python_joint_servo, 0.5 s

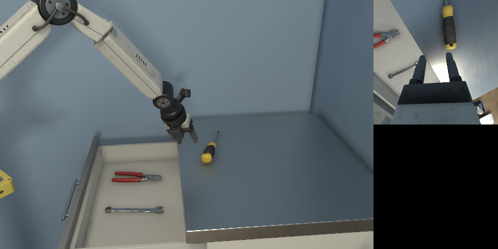R joints 18 47 94 -145 -14 -77, 664 -147 935, 47 0 -88, 40 -89 21, 40. Camera -64 -793 1464, 67 59 -44, 65 -76 -2
arm.servo_j([0.306, 0.828, 1.644, -2.525, -0.248, -1.349])
arm.gripper.move(0.040)

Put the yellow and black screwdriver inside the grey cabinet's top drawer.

arm.servo_j([0.346, 0.894, 1.490, -2.572, -0.318, -1.364])
